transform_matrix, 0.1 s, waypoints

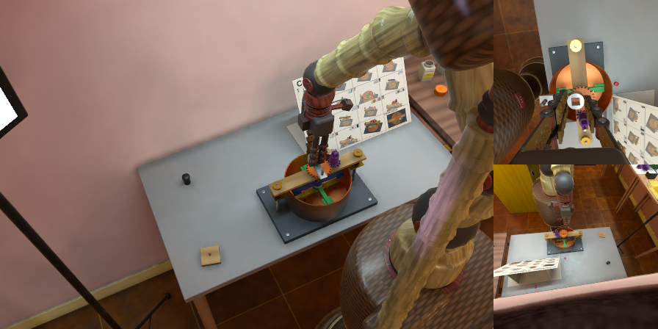R 427 -1 1063, 0 2 -100, 96 -28 -1, 29. Camera -149 565 2067, 52 -31 -79, -59 -81 -7
matrix: 0.280 0.960 -0.002 0.427 0.960 -0.280 0.017 -0.001 0.016 -0.007 -1.000 1.063; gripper: 0.029

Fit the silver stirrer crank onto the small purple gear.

matrix: 0.212 0.977 -0.009 0.422 0.977 -0.212 0.001 -0.057 -0.001 -0.009 -1.000 1.068; gripper: 0.023
